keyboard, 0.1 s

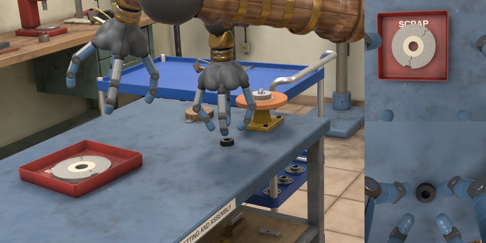R 78 528 1560, 0 100 0, 99 0 -14, 57, tips 0 -38 179, 38 0 179, 0 39 179, -39 0 179. L -202 370 1424, -32 93 16, -5 -18 98, 169, tips 0 94 179, 95 0 179, 0 -94 179, -94 0 179. Camera 585, -2 31 95, 100 8 0

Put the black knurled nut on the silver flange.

R> f11 x5 thumb 0 1 -1 index -1 0 -1 middle 0 -1 -1 ring 1 0 -1
